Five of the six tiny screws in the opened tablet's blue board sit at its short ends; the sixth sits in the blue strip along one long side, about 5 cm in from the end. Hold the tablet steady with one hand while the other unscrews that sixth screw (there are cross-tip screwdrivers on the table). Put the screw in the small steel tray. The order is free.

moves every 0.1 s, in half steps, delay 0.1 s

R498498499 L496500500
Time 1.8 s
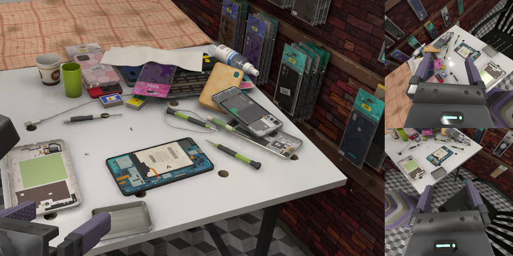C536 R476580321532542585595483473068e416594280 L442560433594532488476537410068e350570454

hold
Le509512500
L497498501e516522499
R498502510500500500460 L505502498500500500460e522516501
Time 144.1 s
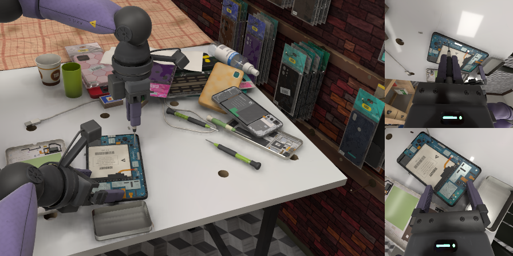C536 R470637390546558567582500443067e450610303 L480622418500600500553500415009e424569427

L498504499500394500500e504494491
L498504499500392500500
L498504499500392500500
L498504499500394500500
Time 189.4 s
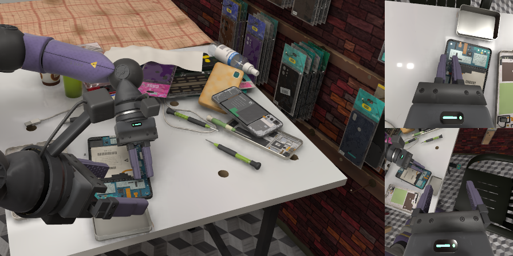C536 R485595346559557557569500428068e429575271 L487636396524570433406500466011e419596433

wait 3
L496496500
L496492500500500500515
L493488501
L492488503
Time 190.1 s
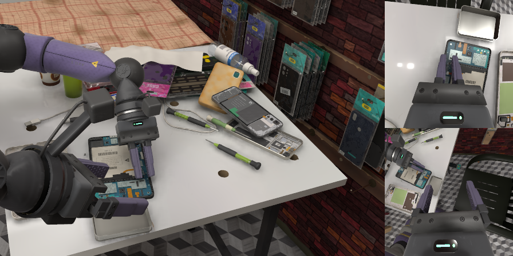C536 R485595346559557557569500428068e429575271 L487636396524570433406500466011e420595432

L492488503
L492490503
hold
L495496502
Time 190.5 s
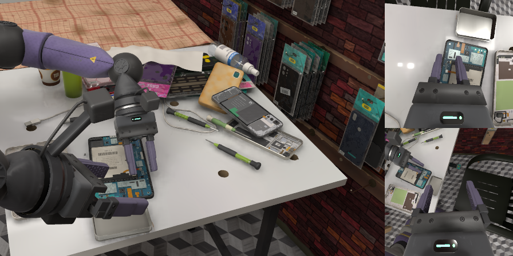C536 R485595346559557557569500428068e429575271 L487634396524570433406500466026e419594434

hold
hold
hold
L494498499502492505485
L490498498508484512500
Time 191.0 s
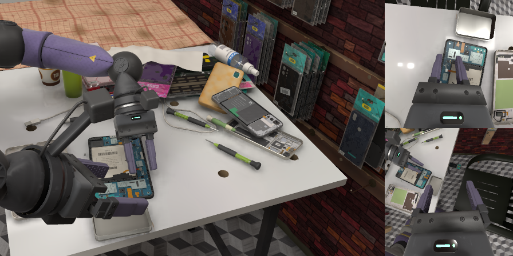C536 R485595346559557557569500428068e429575271 L487634397524570433406500466026e419594434

L484498497511474523500e501478507
L478498499514462531500e502466510
L477498498516456536500
L475498497517454539500
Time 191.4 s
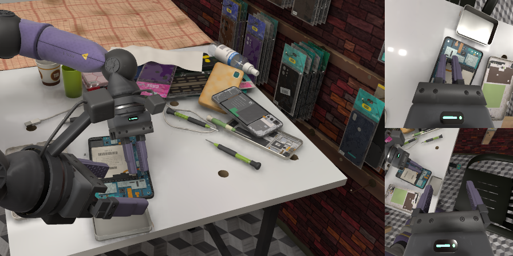C536 R485596346559557557569500428068e429575271 L484634396524579444416489448011e418589437

L473498496517452539500
L473498496519452540500
L471500495519452540500
L471500495517452539500
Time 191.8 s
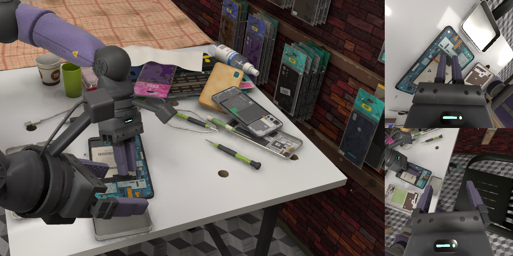C536 R485595346559557557569500428068e429575271 L479634395515592464445477420011e420582435

L471502495517452539500
L471504495519454540500
L471504495519454540500
L470504493517452539500
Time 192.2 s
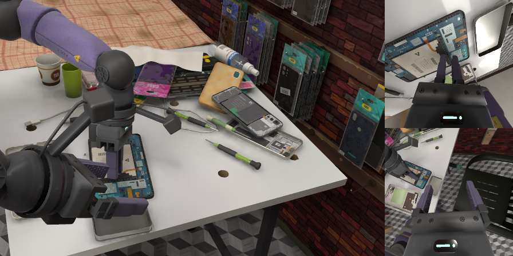C536 R485595346559557557569500428068e429575271 L474634394497598480484479403011e425578428

L470502493516454536500
L472502494515460534500
L478502496512470526500
L484500497508480517500
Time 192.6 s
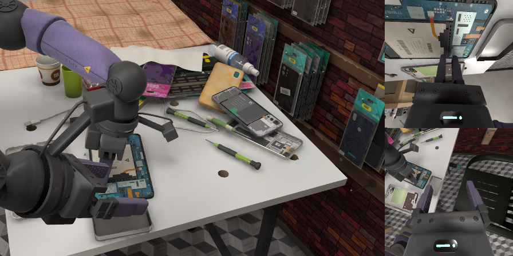C536 R485595346559557557569500428068e429575271 L468635393475596488522493403011e428579420

L489498499505490509500
hold
hold
hold
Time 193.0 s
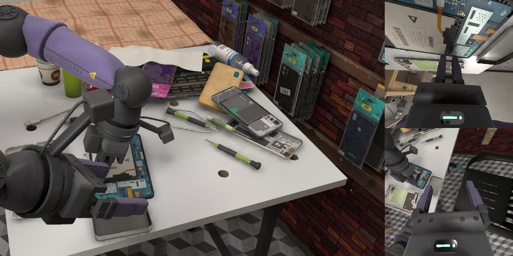C536 R485595346559557557569500428068e429575271 L467636392468594489532500405011e429580417

hold
L503500503501500494503
L513500506505500485500
L525498512507500475500
L536498517512500466495
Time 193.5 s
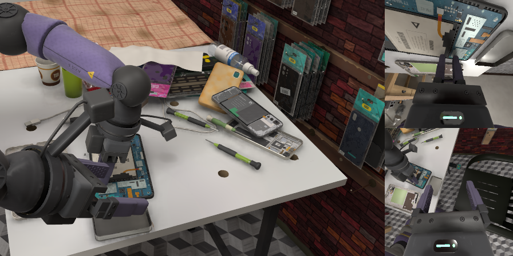C536 R485596346559557557569500428068e429575271 L469636393475597491532500405014e429579417

L543498518514500460500
L546498519513500458500
L550498521513500458500
L548498520514502460500
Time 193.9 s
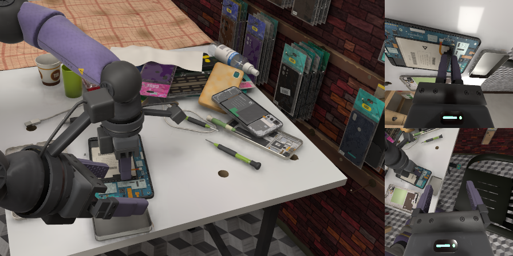C536 R485595346559557557569500428068e429575271 L480636397505600501531499405008e428575421

L539500516511502467500
L527502513506500477500
L512502508503500488500
L501502503502500496500
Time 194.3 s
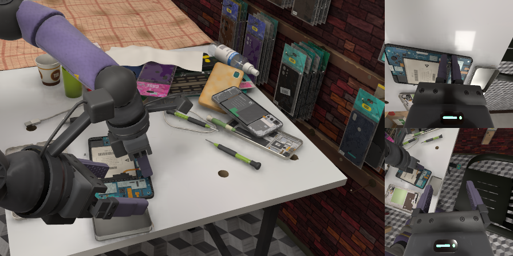C536 R485596346559557557569500428068e429575271 L488636400526596507531499405008e428574422

L497500501
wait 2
L496500500
hold
L497502501
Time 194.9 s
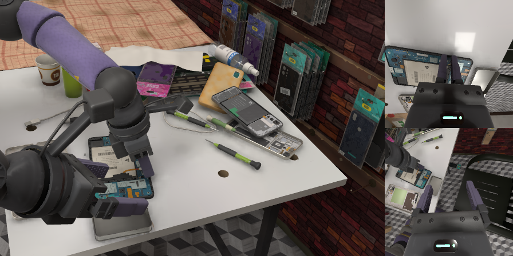C536 R485595346559557557569500428068e429575271 L488637400526596508531499405008e428575422

L497504501
hold
L496502500
hold
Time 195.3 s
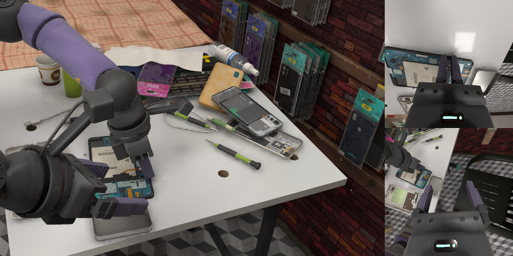C536 R485595346559557557569500428068e429575271 L489637400527596508531499405008e428575421

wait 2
L495498502
L495496502
hold
L494496499
L494498499
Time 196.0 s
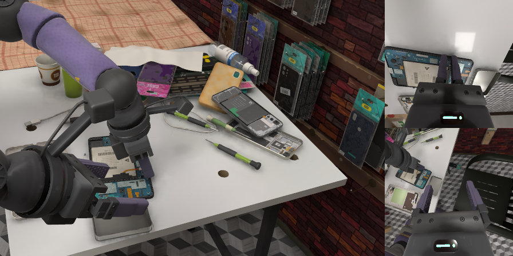C536 R485596346559557557569500428068e429575271 L489637400526596508531499405008e428575422

hold
L497500501
L497502501
hold
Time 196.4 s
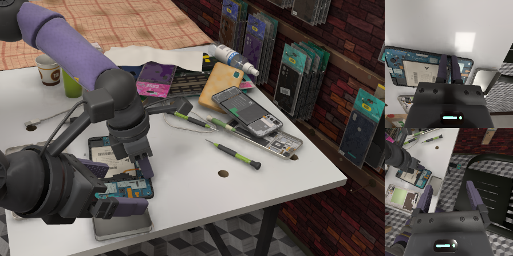C536 R485595346559557557569500428068e429575271 L488637400526596508531499405009e428575422

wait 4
L495502502500500500503
L495502502500500500503
L496502500500500500503
L496502500500500500497
hold
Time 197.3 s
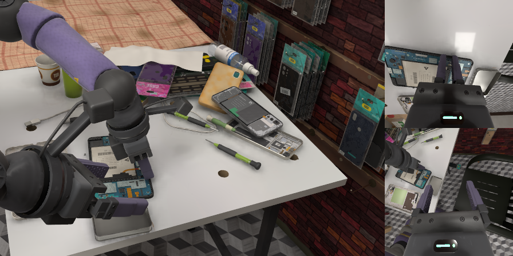C536 R485595346559557557569500428068e429575271 L488637400526596508531499405005e428575422

L497502501500500500497
hold
hold
L496502500500500500507
hold
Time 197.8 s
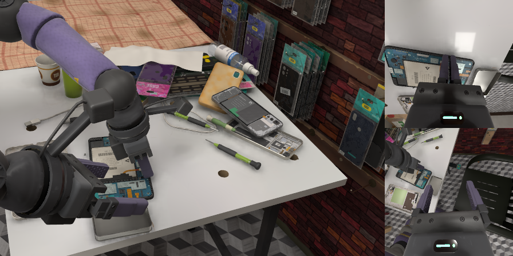C536 R485595346559557557569500428068e429575271 L488637400526596508531500405003e428575421

hold
hold
hold
hold
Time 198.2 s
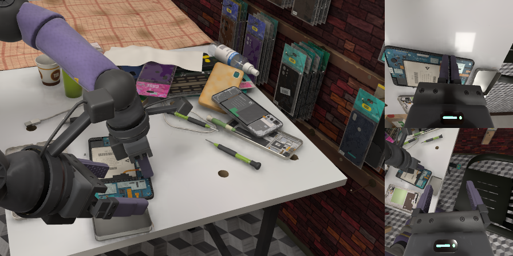C536 R485596346559557557569500428068e429575271 L488637400526596508531500405003e428575422

R497498501500500500460 L495500502
R497498501500500500460 L495498502
R497498501500500500460 L496494500
R496498500500500500460 L496490498
